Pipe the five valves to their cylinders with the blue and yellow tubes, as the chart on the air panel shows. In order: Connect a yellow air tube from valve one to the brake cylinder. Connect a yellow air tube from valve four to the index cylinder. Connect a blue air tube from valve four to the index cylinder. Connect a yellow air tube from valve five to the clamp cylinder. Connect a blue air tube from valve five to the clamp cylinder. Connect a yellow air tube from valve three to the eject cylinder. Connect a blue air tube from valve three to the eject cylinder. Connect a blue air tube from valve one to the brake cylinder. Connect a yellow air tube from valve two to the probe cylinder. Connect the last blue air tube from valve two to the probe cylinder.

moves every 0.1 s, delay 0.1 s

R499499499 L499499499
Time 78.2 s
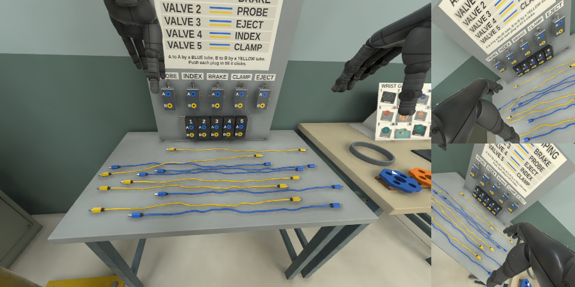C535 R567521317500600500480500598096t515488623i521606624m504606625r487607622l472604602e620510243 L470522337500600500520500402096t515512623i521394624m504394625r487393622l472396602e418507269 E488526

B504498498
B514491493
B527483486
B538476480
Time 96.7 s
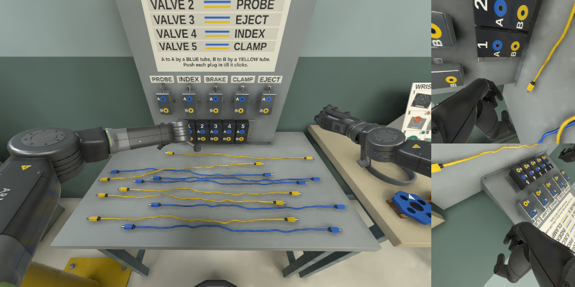C542 R610586381552507585416520550013t518528606i517567608m506544574r490540566l479539559e631550259 L439619383428569502497499400013t517473607i517433608m506456574r490460566l478461559e417561306 E500538

R486554507484517526500 L504508507
R487555505484519525500 L502508507
R488554504485521524500 L503509507
R491552502485525522500 L502510507
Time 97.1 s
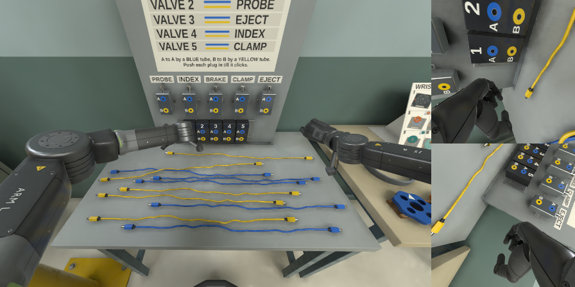C542 R606606382562538568424506565013t518528606i517567608m506544574r490540566l479539559e624551272 L441622385428569502497499400013t517473607i517433608m506456574r490460566l478461559e420563307 E500538

R495549500486527519500 L502511506
R500542499489529516500 L500511505
R505536498492532513500 L500511504501501500500
R510525499495532509500 L500511503
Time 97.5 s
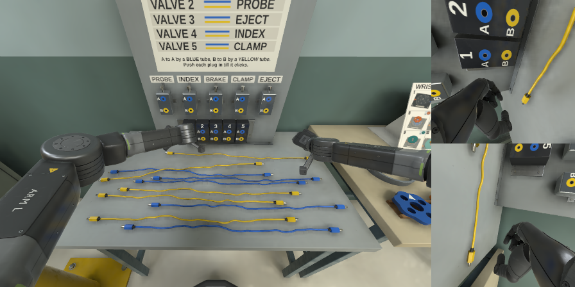C542 R606626382568564535452503588013t518528606i517567608m506544574r490540566l479539559e615556283 L441626388428569502497499400013t517473607i517433608m506456574r490460566l478461559e424566308 E500538

R514517500497531505500 L500511503
R516507501500528502500 L499510502
R515502500502524500500 L499508502
R512497500503518499500 L499505501
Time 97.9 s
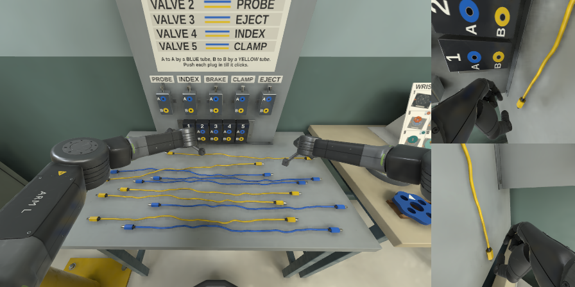C542 R612633381571570504490503599013t518528606i517567608m506544574r490540566l479539559e608560291 L442631389428569503496500400013t517473607i517433608m506456574r490460566l478461559e426569308 E500538

R509496500503513499500 L499503501
R506496500503508499500 L499502500
hold
hold
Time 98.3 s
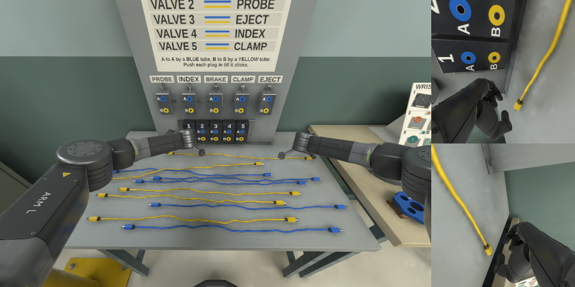C542 R615633380572570495507500600013t518528606i517567608m506544574r490540566l479539559e605562293 L442632390428569503496500400013t517473607i517433608m506456574r490460566l478461559e427570308 E500538

hold
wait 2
R499496499 L499498498
L498498498
hold
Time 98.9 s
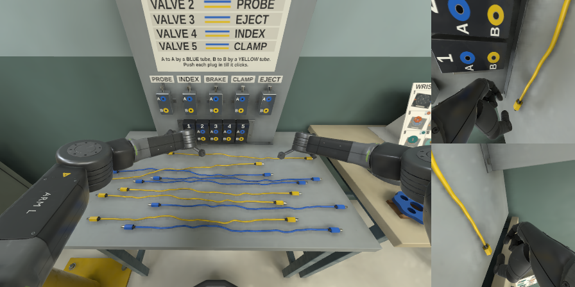C542 R615632381572569495507499600013t518528606i517567608m506544574r490540566l479539559e605561293 L442632390428569503496500400013t517473607i517433608m506456574r490460566l478461559e426570308 E500538

hold
hold
R499504496 L500502498
R498510493499500500500 L500506496
R498515492e498505502 L500509495e502502500
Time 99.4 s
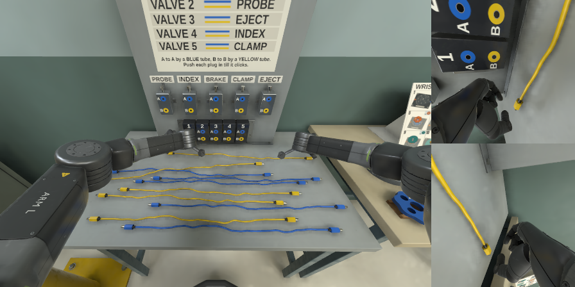C542 R615634379572569495507500600013t518528606i517567608m506544574r490540566l479539559e606562292 L442633390428569503496500400013t517473607i517433608m506456574r490460566l478461559e426571308 E500538

R498515494 L500510496
R498514497 L500513497500500499500
R498514498 L499517497
R498512499 L499517498
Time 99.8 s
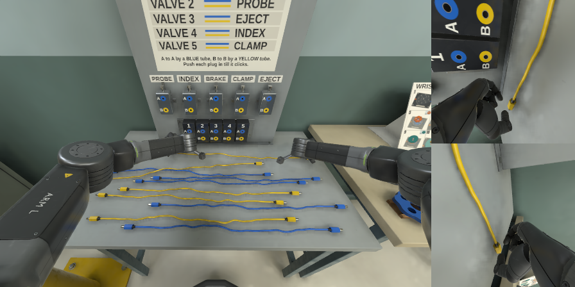C542 R615640378572569495507501600013t518528606i517567608m506544574r490540566l479539559e604564293 L442639388428570503496500400013t517473607i517433608m506456574r490460566l478461559e427573307 E500538

R499508499 L499512499
L500507499500501500500
Lt501500500
Rt500499501
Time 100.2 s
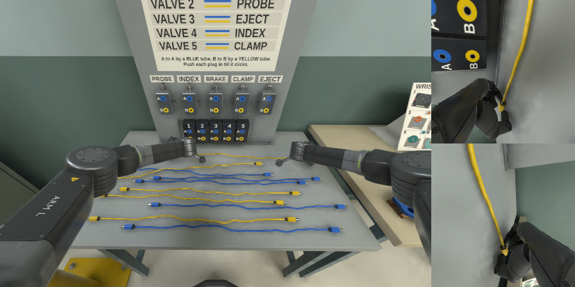C542 R615642378572569495507500600013t517528606i517567608m506544574r490540566l479539559e604566294 L442642389428570503495500400013t516472607i517433607m506456574r490460566l478461559e428575308 E500538

hold
hold
Rt500504501i500495501 Lt501495500i500504501
hold
Rt501504500i501495500 Li500505500
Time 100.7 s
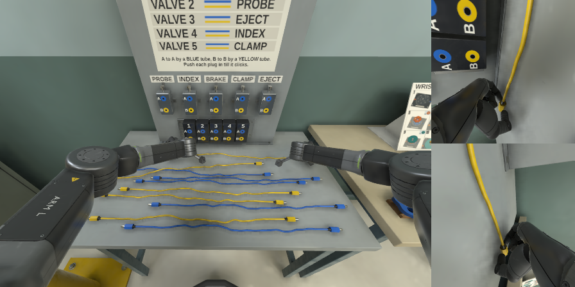C542 R615642379572569495507500600009t517530607i517565608m506544574r490540566l479539559e604566294 L442642389428570504495500400009t517469606i517435608m506456574r490460566l478461559e428575308 E500538

Ri501494500 Li501505500
Rt501502500 Li501505500
Ri500494500 Lt501499500i501505500
Rt501502498i501496497 Lt500501500i500501500
